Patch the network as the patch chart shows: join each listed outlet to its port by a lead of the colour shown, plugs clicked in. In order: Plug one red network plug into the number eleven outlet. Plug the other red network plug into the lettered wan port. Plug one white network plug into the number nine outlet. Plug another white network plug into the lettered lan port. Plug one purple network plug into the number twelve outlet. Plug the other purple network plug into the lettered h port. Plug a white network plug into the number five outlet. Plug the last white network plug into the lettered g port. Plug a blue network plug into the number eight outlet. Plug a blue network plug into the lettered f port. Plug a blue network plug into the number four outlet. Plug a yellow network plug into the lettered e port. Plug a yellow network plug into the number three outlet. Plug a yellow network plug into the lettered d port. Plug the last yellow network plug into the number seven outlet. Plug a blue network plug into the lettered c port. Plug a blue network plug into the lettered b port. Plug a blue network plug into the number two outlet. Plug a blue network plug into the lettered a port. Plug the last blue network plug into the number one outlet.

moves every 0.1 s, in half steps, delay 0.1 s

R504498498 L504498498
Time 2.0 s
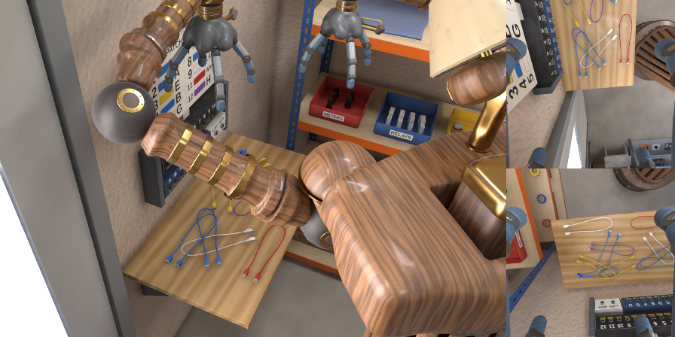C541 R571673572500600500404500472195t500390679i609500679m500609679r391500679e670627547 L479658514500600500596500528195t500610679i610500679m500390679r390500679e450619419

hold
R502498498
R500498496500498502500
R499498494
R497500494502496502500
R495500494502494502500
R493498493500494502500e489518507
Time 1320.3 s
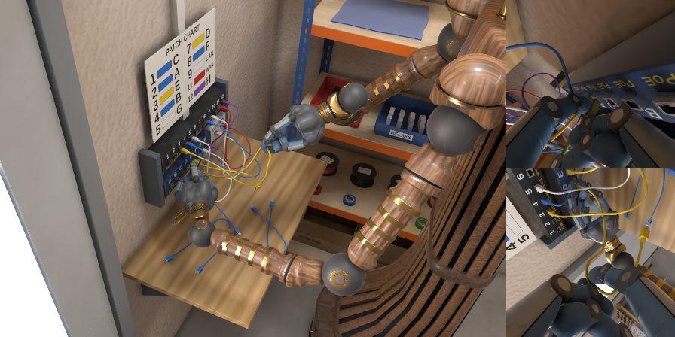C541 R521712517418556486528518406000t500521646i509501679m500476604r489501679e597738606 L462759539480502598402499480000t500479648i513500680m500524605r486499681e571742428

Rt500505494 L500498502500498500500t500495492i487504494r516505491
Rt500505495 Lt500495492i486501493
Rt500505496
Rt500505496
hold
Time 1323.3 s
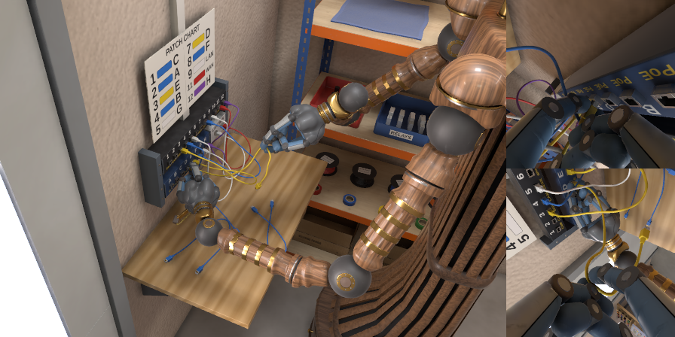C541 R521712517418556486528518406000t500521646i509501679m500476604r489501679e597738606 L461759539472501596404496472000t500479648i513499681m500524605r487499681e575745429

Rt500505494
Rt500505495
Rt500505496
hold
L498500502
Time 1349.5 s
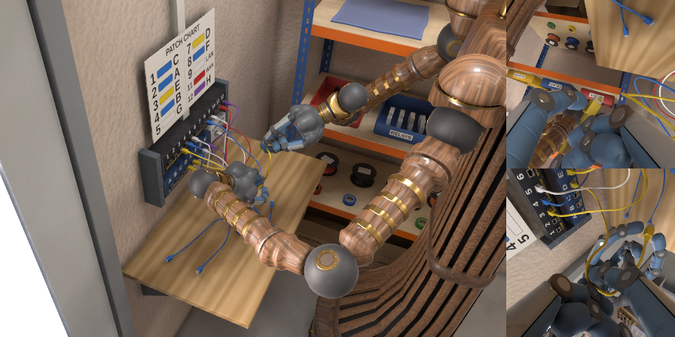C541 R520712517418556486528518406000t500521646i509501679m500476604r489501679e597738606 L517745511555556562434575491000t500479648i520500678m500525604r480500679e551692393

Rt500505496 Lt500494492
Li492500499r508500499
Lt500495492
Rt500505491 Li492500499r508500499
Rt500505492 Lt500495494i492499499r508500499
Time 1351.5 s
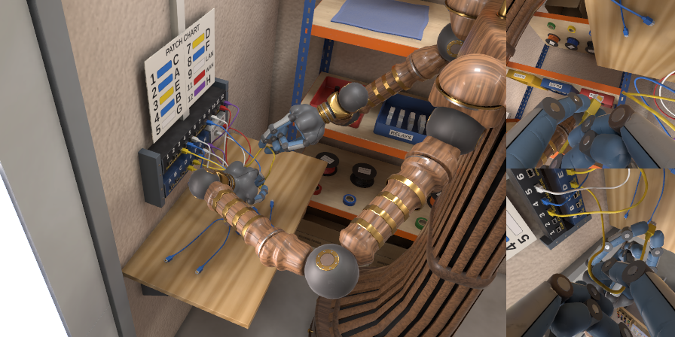C541 R520712517418556486528518406000t500521646i518500680m500476604r480500680e597738606 L517745511555556561434575491000t500479648i514500682m500525604r486500682e551692393

Rt500505496i508500500r494500499
Rt500505496i505500499r497500499
hold
Rt500505495
Rt500505494
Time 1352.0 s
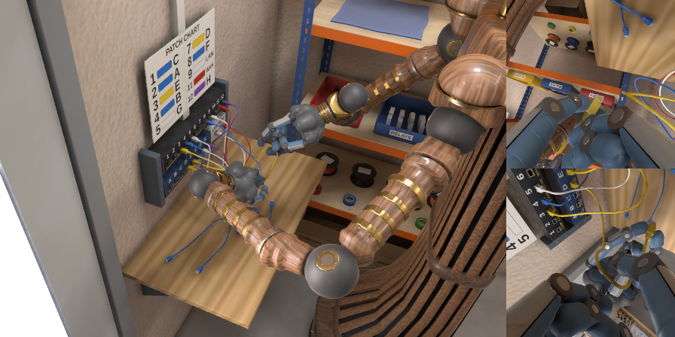C541 R520712517418556486528518406000t500521650i527500679m500475604r473500679e597738606 L517745511555556561434575491000t500479647i514500682m500524605r486500682e551692393

Rt500505492
hold
R504498502
R508494503t500505494
R514492503
R519490506500502500500t500505495
R523490510498504500500t500505496
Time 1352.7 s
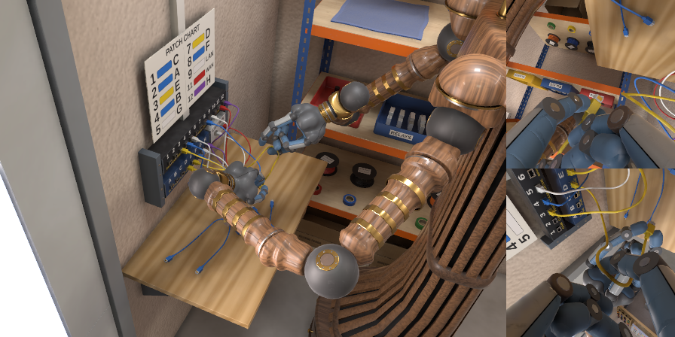C541 R522711517418556486528518406000t500521648i528500679m500475604r473500679e597738606 L517745511555556561434575491000t500479647i514500682m500524605r486500682e551692393

R527492514492508501500
R526498518488514499500i499500500
R522506522484520499500t500505492
R518514526480524500500
R517518529478526498500
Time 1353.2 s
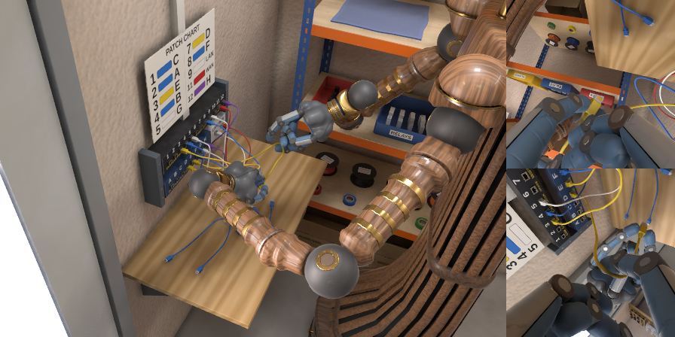C541 R527711521417555489520511403000t500521650i529500679m500476605r473500679e602742604 L517745511555556561434575491000t500479647i514499682m500524605r486500682e551692393

R517518529476526498500t500505494
R515520529476526500500
R515522529478526500500t500505495
R517520529478528498500t500505496
R515520529478528498500t500505495
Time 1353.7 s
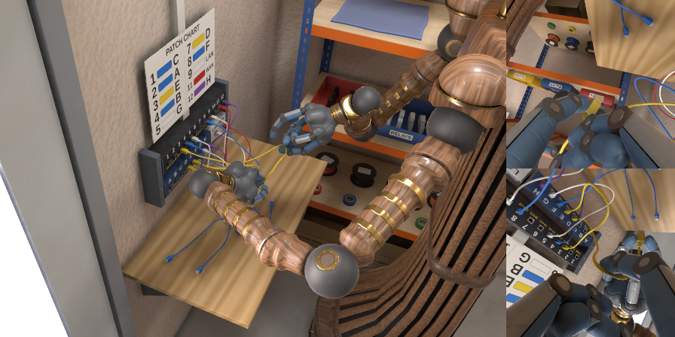C541 R530717529416555498494487401000t500521649i528500679m500475604r473500679e617752599 L517745511555556561434575491000t500479647i514499682m500524605r486500682e551692393

R515520529478526498500
R515520529478526500500t500505492
R515520529478526500500
R515520529478526498500
R515520531476528498500t500505494
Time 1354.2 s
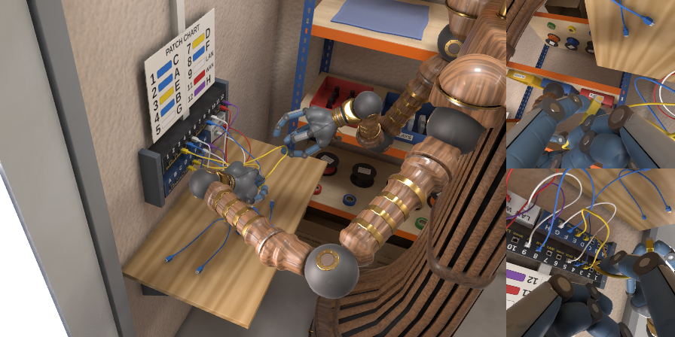C541 R534723538418556507469466411000t500521648i528501679m500476604r473500679e631759592 L517745511555556561434575491000t500479648i514499682m500524604r486501682e551692393

R515520531476528500500
R515520529478526500500t500505495
R515520529478526498500t500505495
R515520531478526498500t500505495
R513520531478526498500
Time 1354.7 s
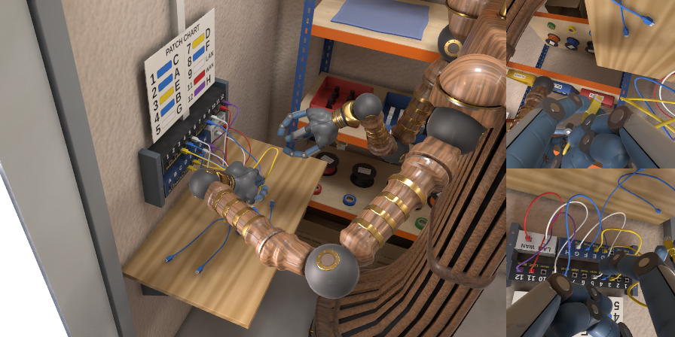C541 R537729546421560514448448432000t500521649i527500679m500475604r473500679e645763584 L517745511555556561434575491000t500479647i514499682m500524605r486501682e551692393

R513520529478528500500t500505492
R515520529476528500500
R515520529476526498500
R515520529478526498500t500505494
R513520531478526498500t500505495
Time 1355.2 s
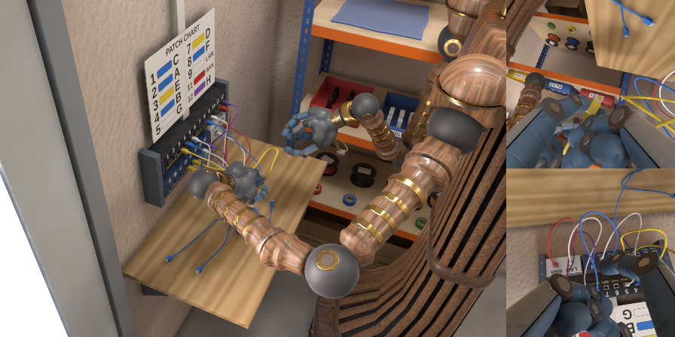C541 R540735554426565519434436461000t500521647i527500679m500476604r473500679e654764578 L517745511555556561434575491000t500479648i514499682m500524604r486501682e551692393

R513520529478526500500t500505495
R512518527480524500500t500505496
R512514521484518499500
R509510515488514499500
R507506511492510499500t500505492
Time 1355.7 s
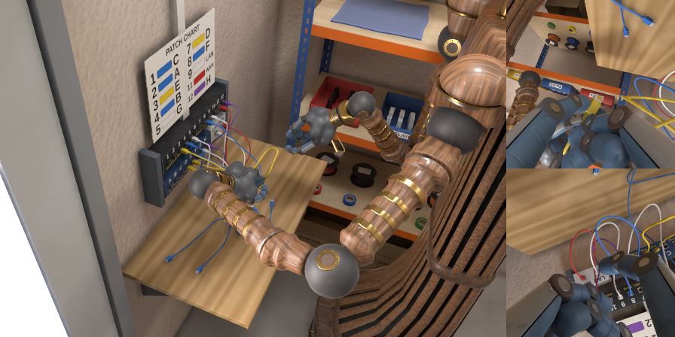C541 R543740561432570521427432490000t500521650i527500679m500476605r473500679e660764573 L517745511555556561434575491000t500479647i514499682m500524605r486501682e551692393

R505502508
hold
Rt500505494
hold
Rt500505495
Rt500505495 L502494502500504504500
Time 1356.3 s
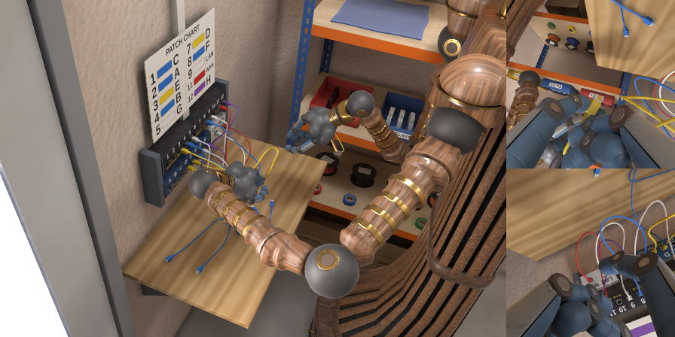C541 R543741563433571522427432496000t500521649i527500679m500475604r473500679e660764573 L517745511555556561434575491000t500479648i514499682m500525604r486501682e551692393

Rt500505495 L502490502501508508500
L500484502501512512500
Rt500505492 L500480502501516516500
L500474502502522522500
L500470502500524526500
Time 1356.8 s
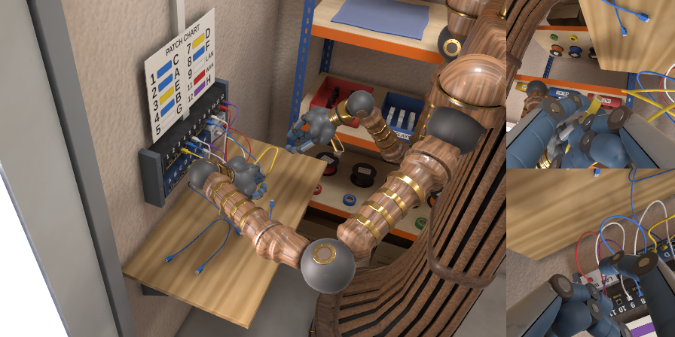C541 R543741563433571522427432496000t500521648i527500679m500476605r473500679e660764573 L517742511555562556426567499000t500479647i514499682m500524605r486501682e548689394

Rt500505494 L500468502500526526500
Rt500505495 L500468502502526526500
Rt500505495 L500470502502526524500
Rt500505496 L500470500502526524500
Rt500505495 L500470500502526526500
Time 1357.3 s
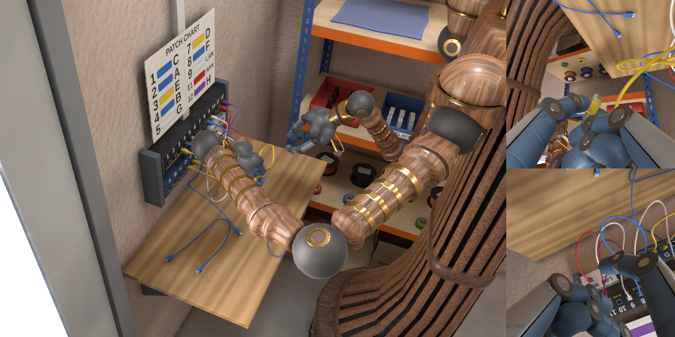C541 R543741563433571522427432496000t500521649i527500679m500475604r473500679e660764573 L516734510551574544414547521000t500479648i514499682m500525604r486501682e543680396

L502470502502524526500
Rt500505492 L503468506500522528500
L503468508501520530500
L501470510501516532500e499476494
Rt500505494 L501470510501512532500
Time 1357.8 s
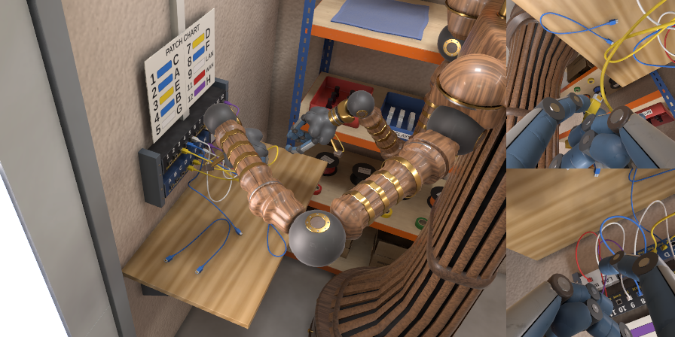C541 R543741563433571522427432496000t500521648i527500679m500476605r473500679e660764573 L515728511539585535411525539000t500479647i514499682m500524605r486501682e540670396

L503470512501512534500
Rt500505495 L501470514501512536500
Rt500505496 L501470514501510534500
Rt500505495 L501470514501510534500
L501472514501510534500
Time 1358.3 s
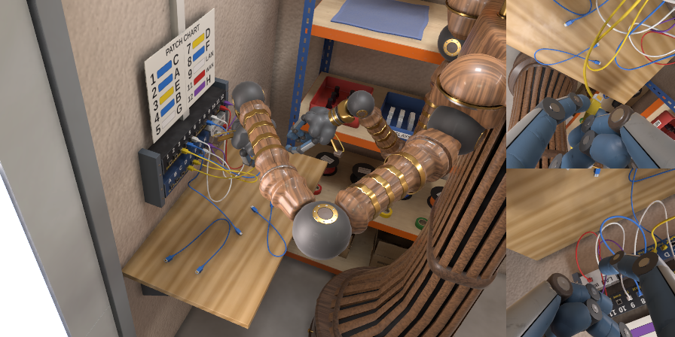C541 R543741562433571522427432496000t500521650i527500679m500475604r473500679e660764573 L513720514514594533413495549000t500479648i514499682m500525604r486501682e541662394

Rt500505492 L499474516501510534500
L496480524499508532500
Rt500505493 L493488535498506528500
L488498549498506524500
L483506558498504520500
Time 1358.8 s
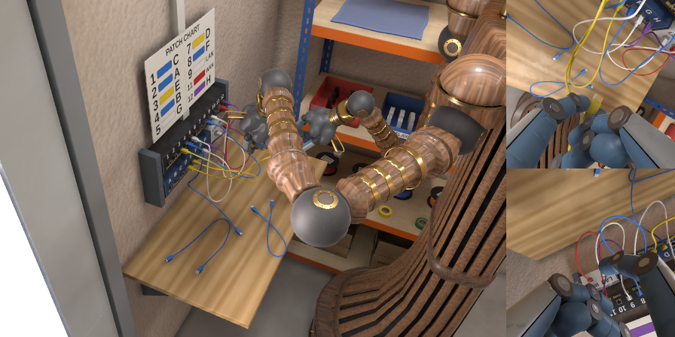C541 R543741562433571522427432496000t500521648i527500679m500476604r473500679e660764573 L510714521485594532424468557000t500479647i514499682m500524605r486501682e539654395

Rt500505495 L478510566496502518500
Rt500505496 L476514570496500518500
Rt500505495 L474518569497500516500
L472520565499500514500
Rt500505492 L469522557499500514500
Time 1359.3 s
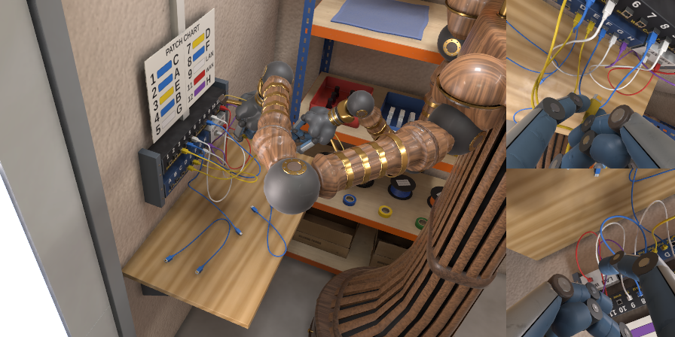C541 R543741563433571522427432496000t500521650i527500679m500476605r473500679e660764573 L502719539471591529431459559000t500479648i514499682m500525604r486501682e527653413

L462524552501500512500
Rt500505493 L460528546503500508500
L457530540505500508500
L457528538505500508500
Rt500505495 L457526534505500506500
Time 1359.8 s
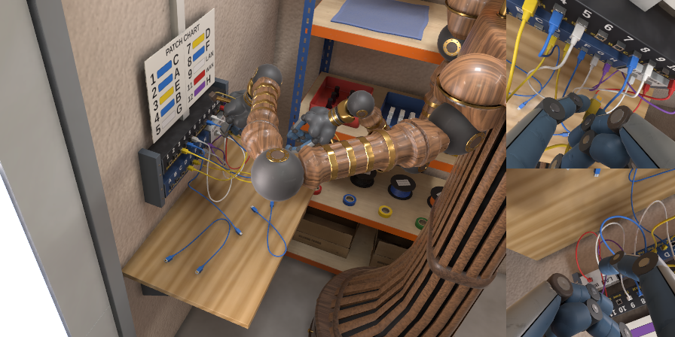C541 R543741563433571522427432496000t500521648i527500679m500475604r473500679e660764573 L491725551464588530435453559000t500479647i514499682m500524605r486501682e521658426

Rt500505496 L459520532505500506500
Rt500505495 L460516526
L468510521502500504500
Rt500505492 L473506516502500504500
L481504512502500504500
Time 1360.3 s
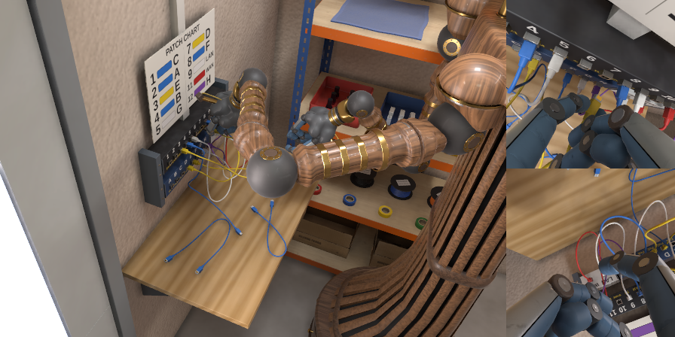C541 R543741563433571522427432496000t500521649i527500679m500476605r473500679e660764573 L480731559460586533437449558000t500479648i514499682m500525604r486501682e519662433

Rt500505493 L489502509
hold
hold
Rt500505495
Rt500505496
L502498502
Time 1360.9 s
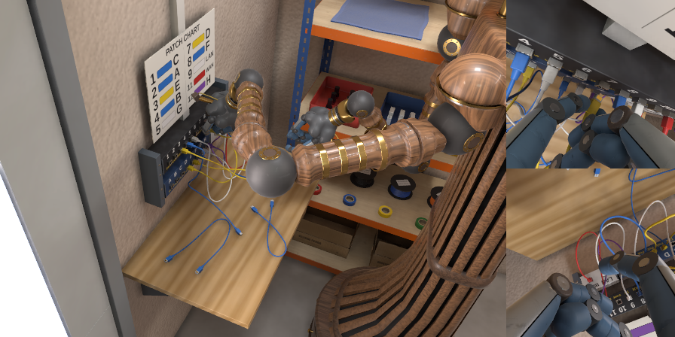C541 R543741563433571522427432496000t500521649i527500679m500475604r473500679e660764573 L476732561459585533437447558000t500479647i514499682m500524605r486501682e519663435

L498498504502500502500
Rt500505492 L497500506506500501500
L496500504
L496500504504502500500
Rt500505494
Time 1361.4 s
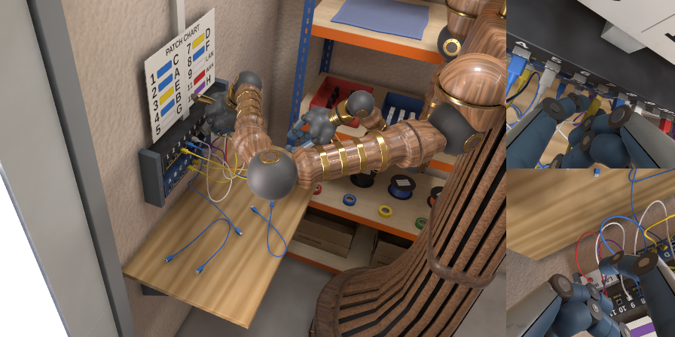C541 R543741563433571522427432496000t500521648i527500679m500476605r473500679e660764573 L475732562459584536438445556000t500479648i514499682m500525604r486501682e519665434

hold
Rt500505495
Rt500505496 L502498500
Rt500505495
hold
Rt500505492 L502498502500498500500
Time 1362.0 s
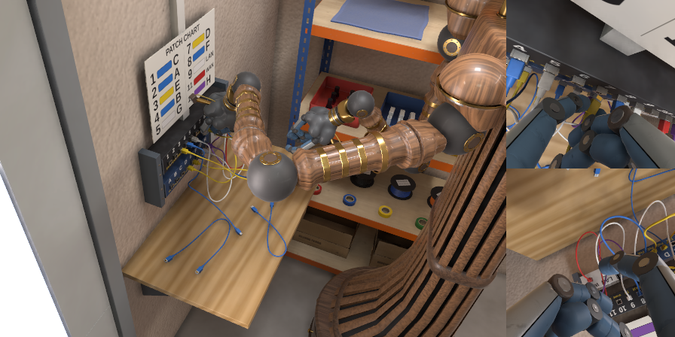C541 R543741563433571522427432496000t500521650i527500679m500476605r473500679e660764573 L474732562459583537438445556000t500479647i514499682m500524605r486501682e519666434

L500496502498494498500
Rt500505493 L498494504496494496500
L498494504493498493500
L500496504493500493500
Rt500505495 L500496502
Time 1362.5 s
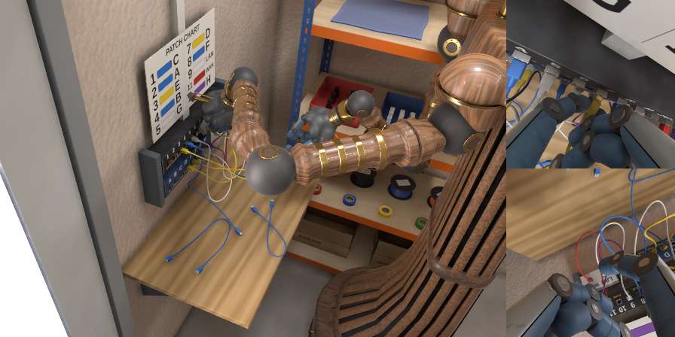C541 R543741563433571522427432496000t500521648i527500679m500475604r473500679e660764573 L473732562462586533434450556000t500479648i514499682m500524605r486500682e518664436

Rt500505496
Rt500505495 L502496502
hold
Rt500505492 L502496502502500502500
L502498500504500504500
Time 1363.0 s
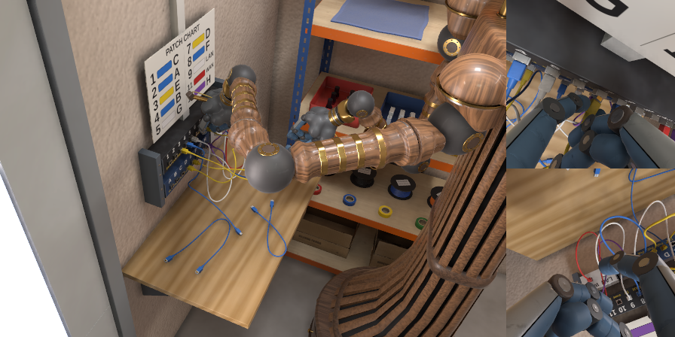C541 R543741562433571522427432496000t500521649i527500679m500476605r473500679e660764573 L473731562462587532434450556000t500479647i514499682m500524605r486500682e518663438

Rt500505493 L502500498505500506500
L502500496505498508500
L502502496505496508500
Rt500505495 L504502500505496508500
Rt500505496 L504500502505494508500
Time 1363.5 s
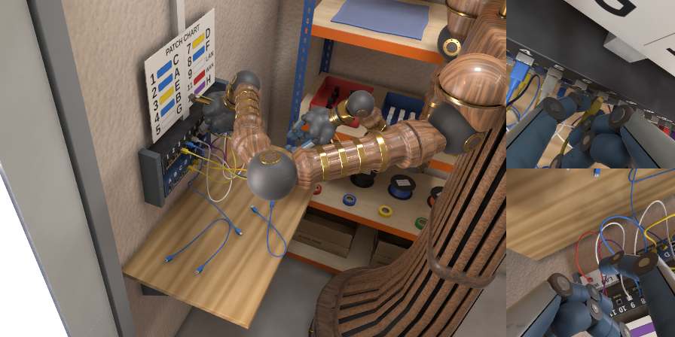C541 R543741563433571522427432496000t500521648i527500679m500475604r473500679e660764573 L473732562458583535436445553000t500479648i514500682m500525604r486499682e519666434

Rt500505495 L504500504503492506500
L503500506502492504500
Rt500505492 L501500508502492504500
L501500506500494502500
Rt500505493 L501500506500496500500
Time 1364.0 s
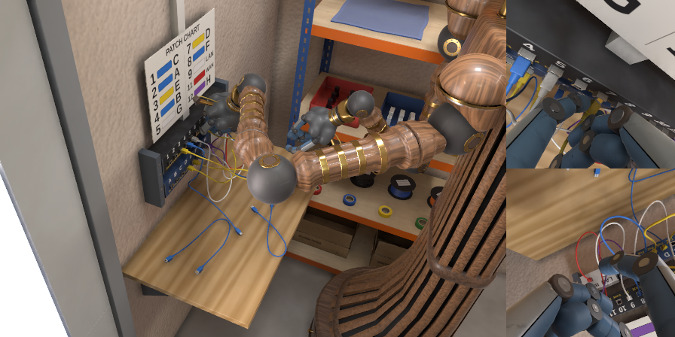C541 R543741562433571522427432496000t500521649i527500679m500476605r473500679e660764573 L473732562451580535435440547000t500479647i514499682m500524605r486498682e519668435

L499498508500496500500
L497498506
Rt500505495
Rt500505496
Rt500505495
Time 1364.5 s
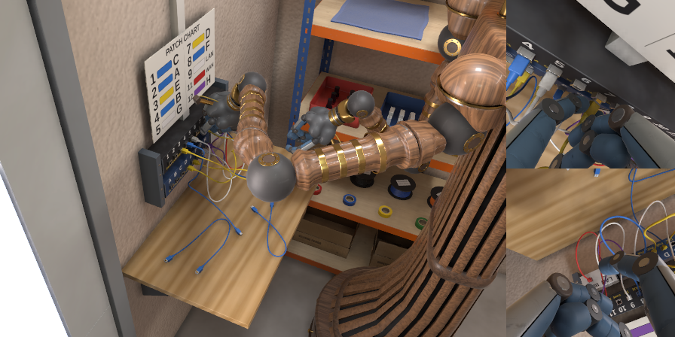C541 R544741562433571522427432496000t500521649i527500679m500475604r473500679e660764573 L472732563451580533434441545000t500479648i514497682m500525604r486497682e519669436

hold
Rt500505492
L500498504
Rt500505493
L499498506
hold
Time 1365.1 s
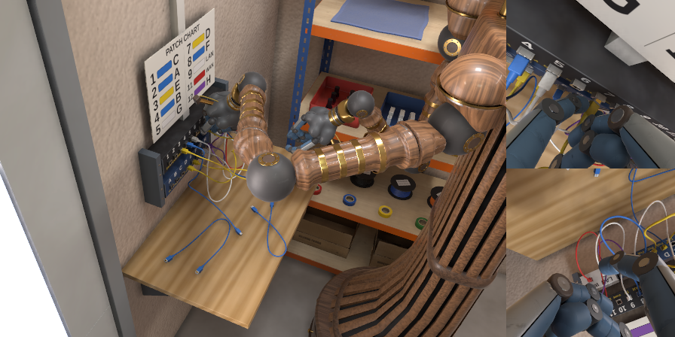C541 R543741562433571522427432496000t500521648i527500679m500476604r473500679e660764573 L473732563451580533434441545000t500479647i514497682m500524605r486497682e519669437

Rt500505495
Rt500505496
hold
hold
Rt500505492 L498498504
L495498507
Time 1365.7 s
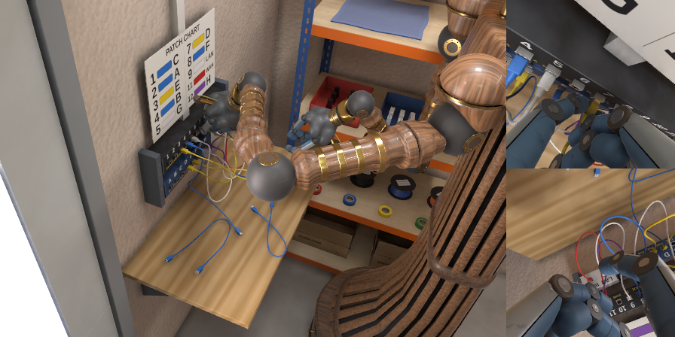C541 R543741562433571522427432496000t500521650i527500679m500476605r473500679e660764573 L472732563451580533434441545000t500479647i513496681m500524605r486497682e519669437

L493498507
Rt500505494 L491498507
L493498507500500502500
Rt500505495
Rt500505496 L500500504
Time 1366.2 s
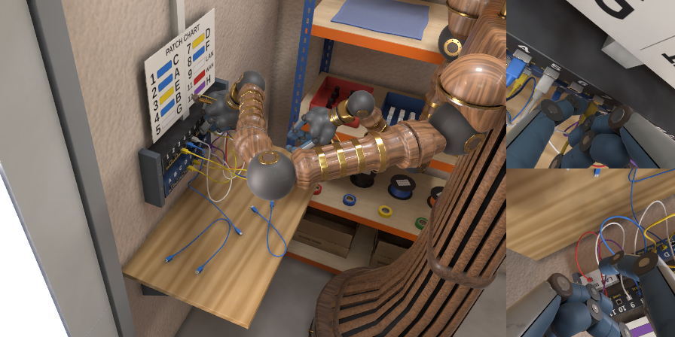C541 R544741562433571522427432496000t500521648i527500679m500475604r473500679e660764573 L472732564451580533434441545000t500479648i513494681m500524604r486495682e518668438

Rt500505495 L504502502
hold
Rt500505492
hold
Rt500505493
hold
L500498502502500500500
Rt500505495 L500498502506500497500
